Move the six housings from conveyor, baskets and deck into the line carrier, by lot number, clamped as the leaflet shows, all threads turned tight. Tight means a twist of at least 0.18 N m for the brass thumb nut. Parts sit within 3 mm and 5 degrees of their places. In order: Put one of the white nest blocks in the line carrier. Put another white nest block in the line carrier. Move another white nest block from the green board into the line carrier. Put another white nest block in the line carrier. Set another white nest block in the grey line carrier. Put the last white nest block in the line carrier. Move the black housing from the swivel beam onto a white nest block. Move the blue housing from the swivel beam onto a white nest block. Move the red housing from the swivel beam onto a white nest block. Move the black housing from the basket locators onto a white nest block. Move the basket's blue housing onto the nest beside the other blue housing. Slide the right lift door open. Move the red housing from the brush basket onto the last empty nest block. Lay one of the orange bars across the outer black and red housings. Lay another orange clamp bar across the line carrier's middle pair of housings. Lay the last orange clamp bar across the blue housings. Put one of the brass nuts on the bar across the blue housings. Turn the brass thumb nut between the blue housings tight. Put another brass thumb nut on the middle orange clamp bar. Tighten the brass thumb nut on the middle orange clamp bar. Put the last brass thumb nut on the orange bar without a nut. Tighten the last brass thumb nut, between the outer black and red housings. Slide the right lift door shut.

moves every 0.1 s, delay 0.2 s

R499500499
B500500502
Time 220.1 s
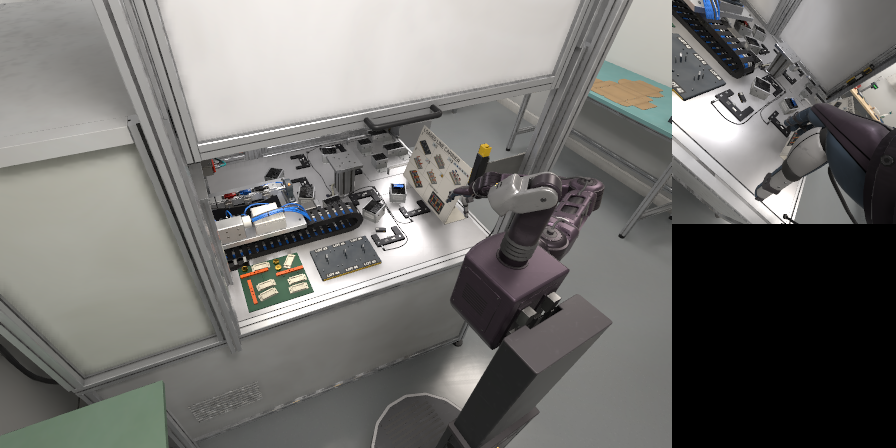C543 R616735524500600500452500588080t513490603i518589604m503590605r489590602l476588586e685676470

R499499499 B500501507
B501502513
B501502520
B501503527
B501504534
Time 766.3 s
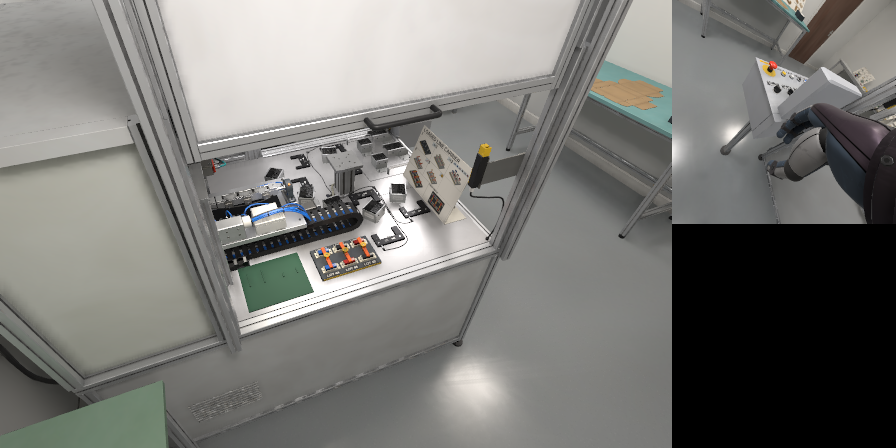C543 R511767930501600501591499459032t512517604i520562605m505562605r492533556l482533550e463707996

R499482500e503481500
R499490500e503487500
hold
hold
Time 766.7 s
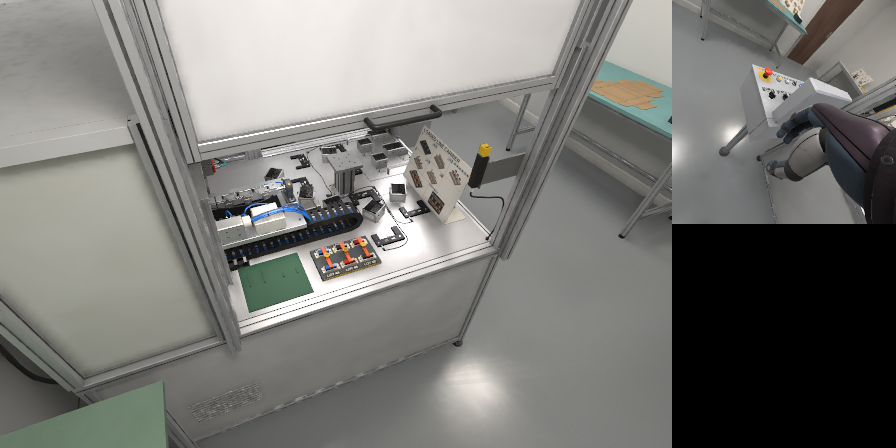C543 R511759930501600501591499459032t512517604i520562605m505562605r492533556l482533550e463700996

hold
hold
hold
B501498495
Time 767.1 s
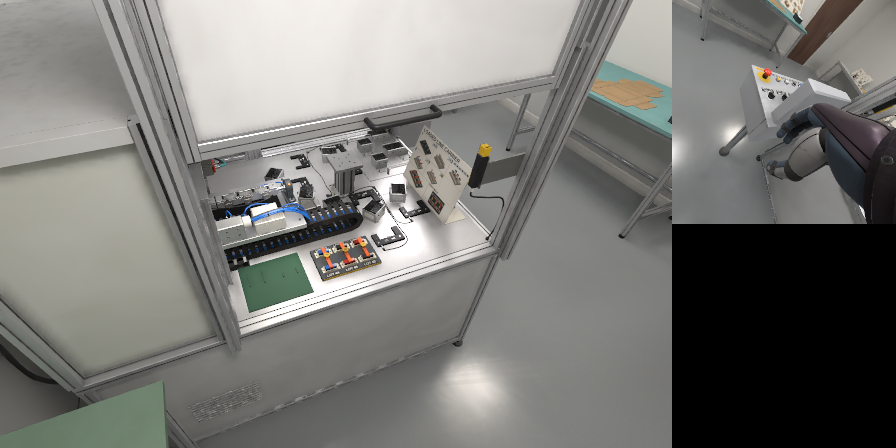C543 R511759930501600501591499458032t512517604i520562605m505562605r492533556l482533550e463700996

B502495486
B503490474
B504486462
B505482451
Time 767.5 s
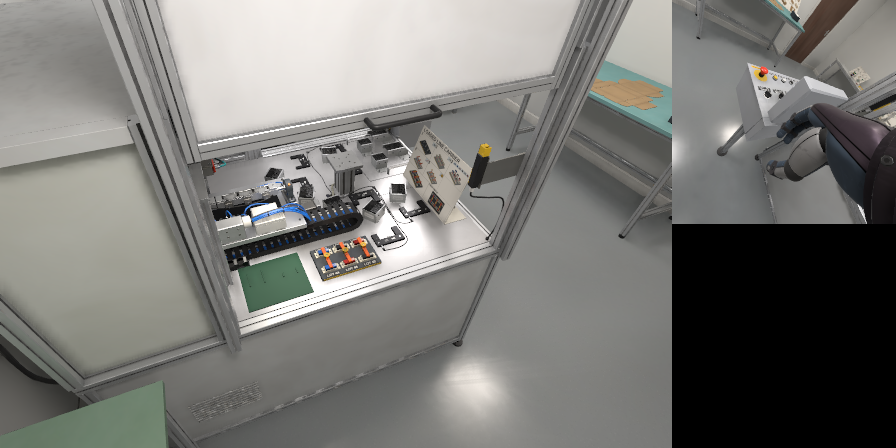C543 R511758925501600501590499456032t512517604i520562605m505562605r492533556l482533550e465700994

B507479442
B507476435
R499499501 B508474429
B508472426
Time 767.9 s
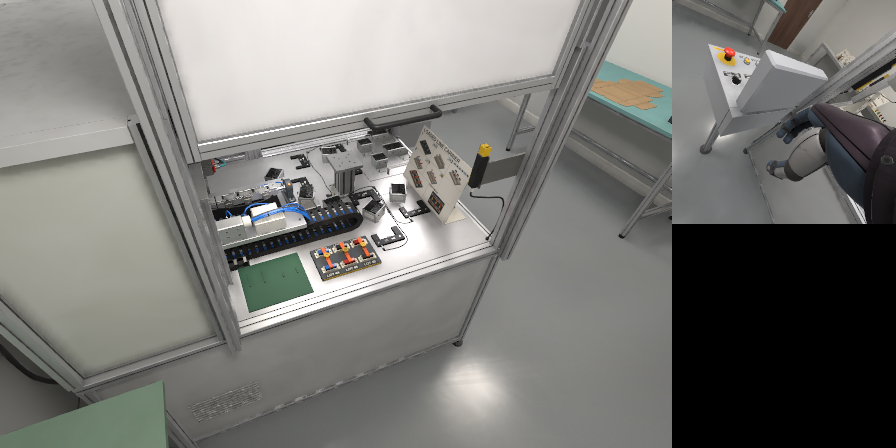C543 R511759895501600501580499440032t512517604i520562605m505562605r492533556l482533550e478700970

B508471423
B508471423
B508472425
B507474430
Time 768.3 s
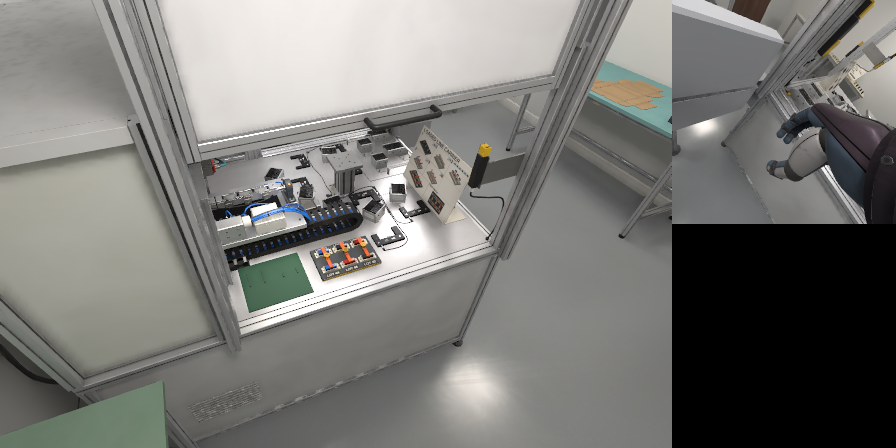C543 R502759858501600500564499423032t512517604i520562605m505562605r492533556l482533550e488699939

B506477437
B506479443
B506482452
B505486462
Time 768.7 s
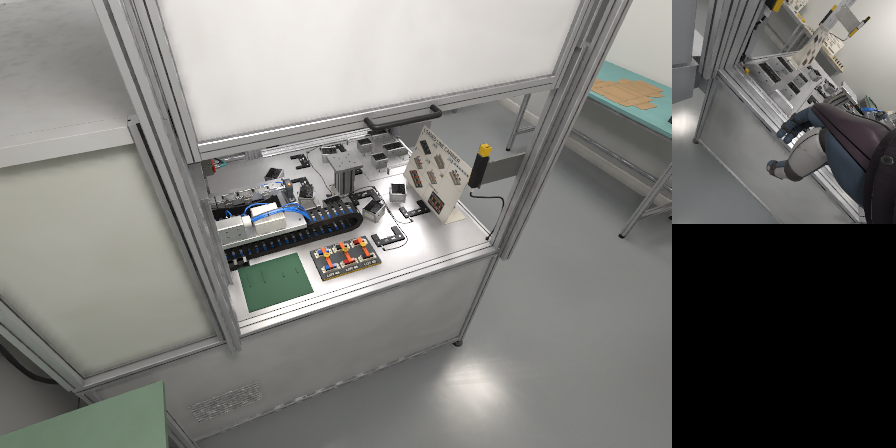C543 R488759829502600500548499412032t512517604i520562605m505562605r492533556l482533550e490699911

B503491474
B501495485
hold
hold
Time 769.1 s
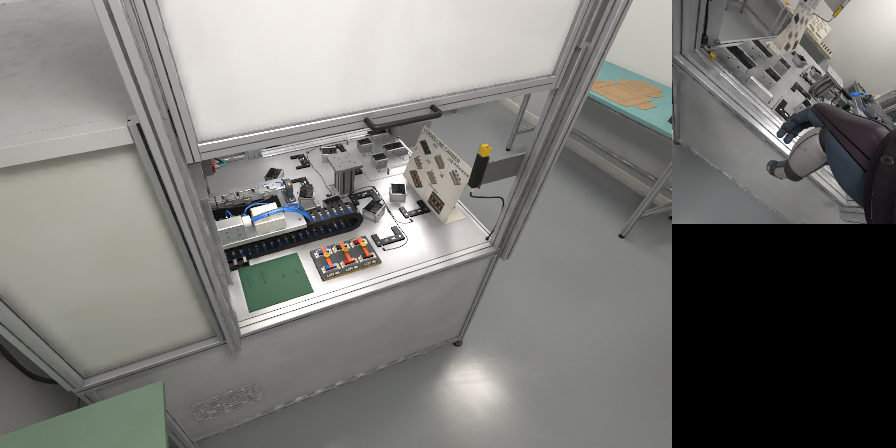C543 R481759817501600500540500409032t512517604i520562605m505562605r492533556l482533550e489699900

hold
hold
hold
hold
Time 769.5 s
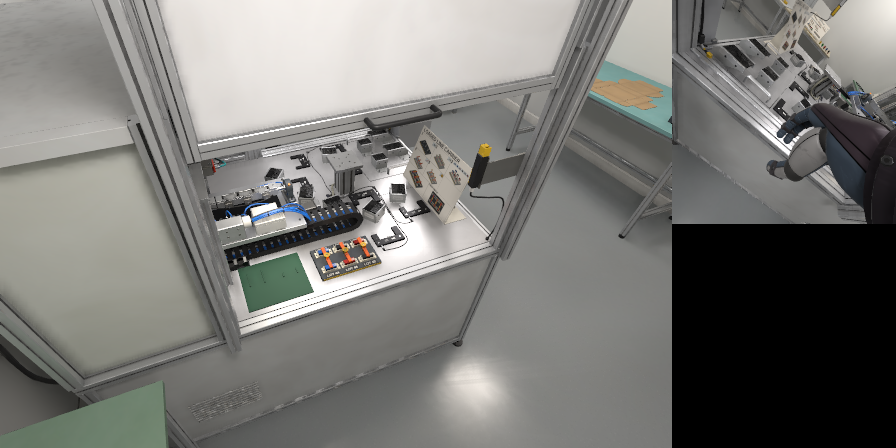C543 R480759817502600500540499408032t512517604i520562605m505562605r492533556l482533550e489699898

hold
Ri500501500
Rt500494501i500507501m500504500r500500503l501500501
Rt500485501i499516501m499512501r500500518l501498510
Rt501477500i498523500m498521501r498519540l500506530
Rt501478498m498522500r497545544l496532540
